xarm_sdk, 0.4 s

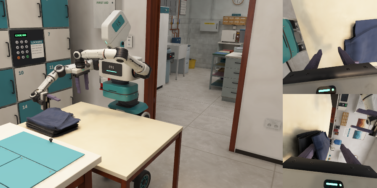R 535 -162 94, -3 100 -9, 0 9 100, 94. L 396 -52 210, -10 -1 -99, 99 6 -10, 70. Base. Camera 1634 1294 725, -79 -54 -29, -57 82 3
right.set_servo_cartesian([535.1, -161.9, 93.8, 95.3, 0.1, -178.4])
right.set_gripper_position(624)
left.set_servo_cartesian([396.2, -51.8, 210.0, -174.2, 0.1, 93.7])
left.set_gripper_position(466)
base.move(0.0, 0.0, 0.0)

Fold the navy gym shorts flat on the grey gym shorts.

right.set_servo_cartesian([534.0, -151.1, 95.1, 95.3, 0.1, -178.5])
